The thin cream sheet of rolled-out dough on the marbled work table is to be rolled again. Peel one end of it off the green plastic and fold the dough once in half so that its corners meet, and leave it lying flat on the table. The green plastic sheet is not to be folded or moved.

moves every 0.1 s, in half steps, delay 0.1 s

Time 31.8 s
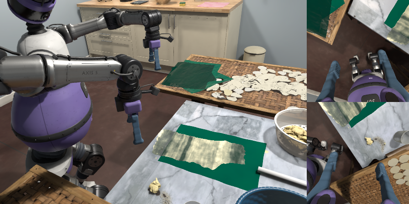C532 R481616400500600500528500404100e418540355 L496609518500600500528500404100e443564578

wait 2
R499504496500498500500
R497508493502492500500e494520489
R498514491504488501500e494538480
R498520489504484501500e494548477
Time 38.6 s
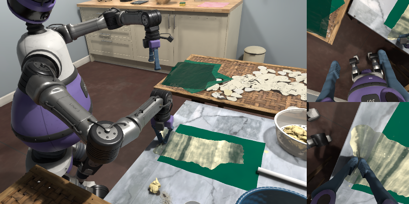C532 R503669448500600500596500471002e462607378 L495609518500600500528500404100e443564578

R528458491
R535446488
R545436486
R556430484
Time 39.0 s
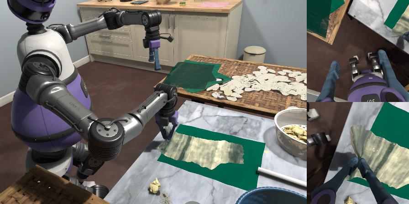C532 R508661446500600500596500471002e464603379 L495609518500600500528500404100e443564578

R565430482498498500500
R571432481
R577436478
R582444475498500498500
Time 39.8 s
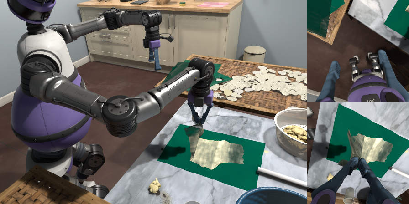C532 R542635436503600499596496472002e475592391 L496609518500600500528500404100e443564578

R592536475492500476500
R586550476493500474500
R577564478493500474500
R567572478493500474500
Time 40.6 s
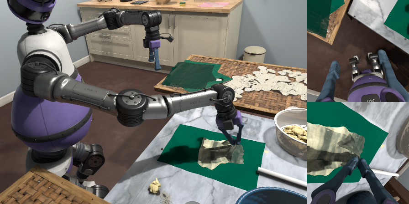C532 R574657426533594489590465473002e480598408 L496609518500600500528500404100e443564578

R511542496498500491500
R506528501
R502514498
hold
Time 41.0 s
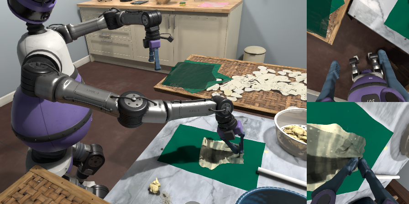C532 R577666425538592488588460473002e479602412 L496609518500600500528500404100e443564578

R500502500
hold
hold
hold
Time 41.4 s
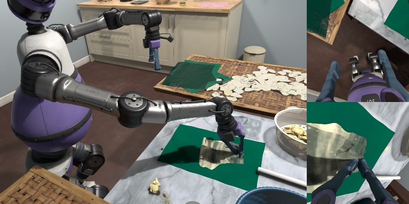C532 R577667425538592488588460473002e479602412 L496609518500600500528500404100e443564578

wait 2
R506498499499500496511
R513494496497500493518
R515490495
R513484496499500496525
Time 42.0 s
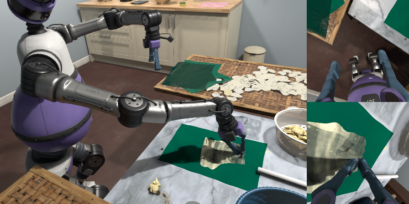C532 R579666424541590487587457474008e479602412 L496609518500600500528500404100e443564578

R506468499500500498500
R498452500501500504508
R485438505504500513500
R472434509506500520505
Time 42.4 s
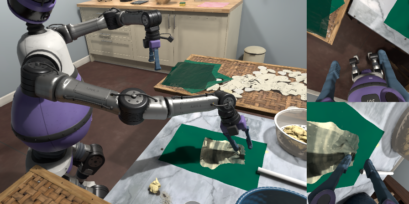C532 R579658424540591488587459474035e480599412 L496609518500600500528500404100e443564578

R470444509504500519500
R476460508503500515500e503474494
R487480504e503484494
R496494499502500502500
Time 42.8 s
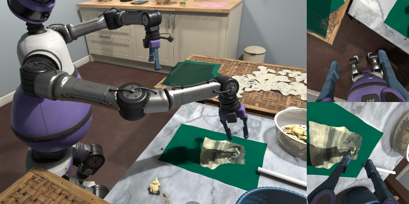C532 R574646426529595491591470473040e481592409 L496609518500600500528500404100e443564578

hold
hold
R500500502498490502500
R499502504496476501497
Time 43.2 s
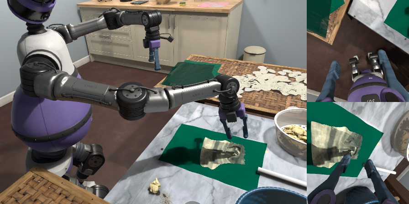C532 R573646426528596492592471474040e481592408 L496609518500600500528500404100e443564578

R497504506493460503500
R497506506491448504495
R496508509489438504500
R494510509489434504500
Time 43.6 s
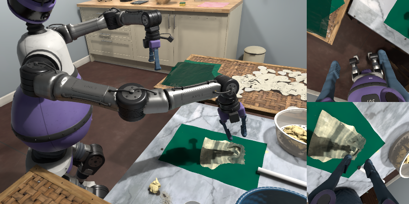C532 R573647427528596495596473507035e481592408 L496609518500600500528500404100e443564578

R495512507487432504500
R494514509487430502496
R494516509485430501500
R495518505485432503500
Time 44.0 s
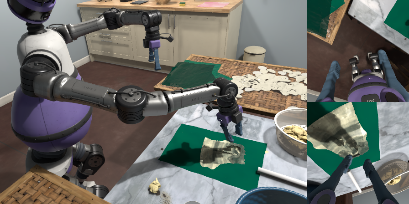C532 R572650429527596500579478558031e480594406 L496609518500600500528500404100e443564578

R495520507485432503500e501500506
R493522507484432501496
R493524507482432501500
R495528505484434501500
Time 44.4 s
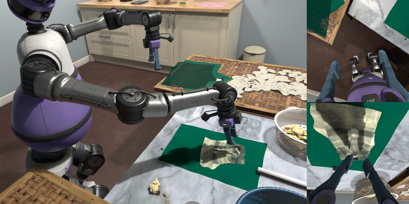C532 R570655431525597502539489592027e480595407 L495609518500600500528500404100e443564578

R497526506486442499500
R495524503488454498500
R495518503490466498500
R498512502494478499497
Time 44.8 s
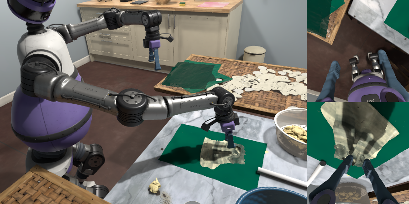C532 R569661432524597501499499600027e480597408 L495609518500600500528500404100e443564578

R500506502498488500500
hold
hold
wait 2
R500508500
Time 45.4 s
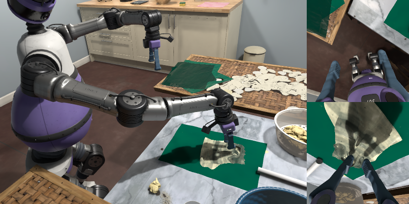C532 R569662432525597501491501600024e479598408 L496609518500600500528500404100e443564578

R500518502500502498500
R500520500
R500518498498500500497
R500512500
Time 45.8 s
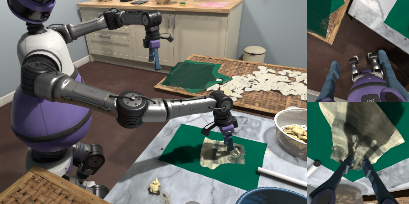C532 R569665432525597501492501600024e479599408 L496609518500600500528500404100e443564578

R500508500500500500489
R500506500
R500504500500500500493
R500502500500500500493
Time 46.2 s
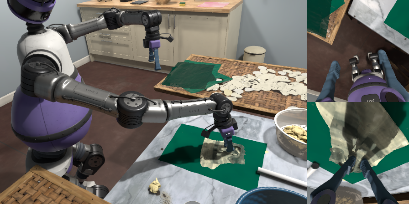C532 R569667432525597501491501600013e479600409 L496609518500600500528500404100e443564578

R500502500
R500502500500500500495
hold
hold
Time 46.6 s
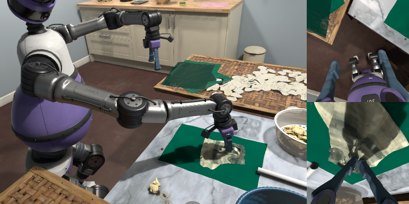C532 R569667432525597501491501600002e479600409 L496609518500600500528500404100e443564578

R504492501502510498500
R507482503507520497500
R511478504511532496500
R515478505514542492500
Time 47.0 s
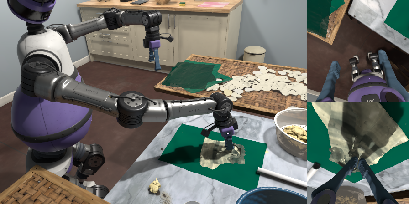C532 R570666432526596501499499600002e479600409 L496609518500600500528500404100e443564578

R517480507516550489500e500490488
R519484510519554487500
R520488510521554486500
R522494512523554484500
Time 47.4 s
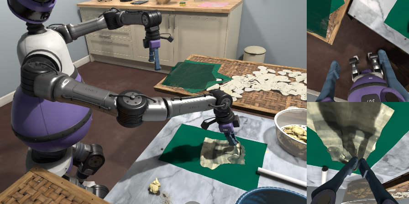C532 R574661434534594502534486593002e479598408 L495609518500600500528500404100e443564578

R522498510525552484500
R521500508527552485500
R520502510528552483500
R521508508530550483500
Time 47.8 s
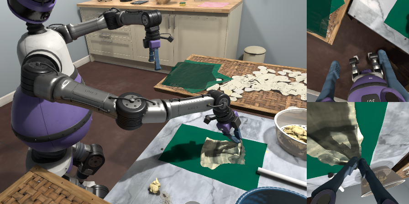C532 R578660436546589503565464567002e479600407 L496609518500600500528500404100e443564578

R523510508531548486500
R521512508531546488500
R517516507527540489500
R515518505524534490500
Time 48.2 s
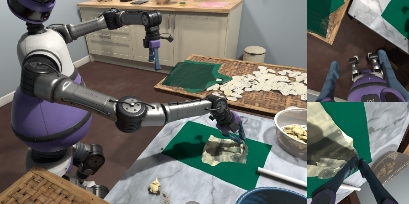C532 R583662438557582503578445529002e478604408 L496609518500600500528500404100e443564578

R509516504520524494500
R506512503513516496500
R504506501
hold
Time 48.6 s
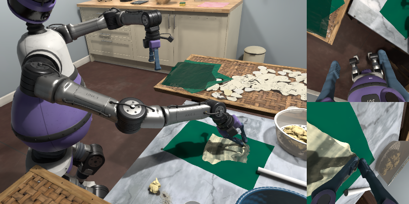C532 R585666439561579504579438505002e477607411 L496609518500600500528500404100e443564578

hold
hold
hold
L517510487499506496494
L534524470496512491481
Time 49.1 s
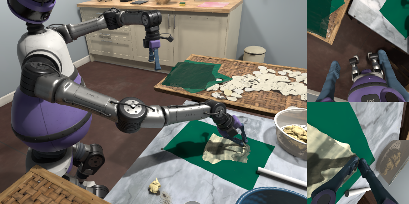C532 R586666439562579503579438505002e477607411 L496609518501600500527499404100e443564578

R500502500 L554542451492522486500
L571556438491528482466
L576566431490532478500
L577572427491534474483
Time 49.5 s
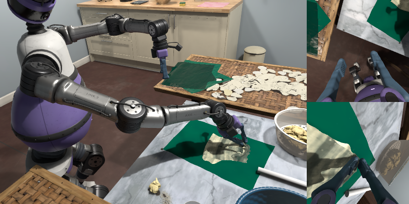C532 R586666439562579503579438505002e477607411 L509620506511599493510492401066e446570568

L573576428493534470500e508544438
L564578431494534468481e504544446
L555580435494534468500e501550451
L547584438496532469481
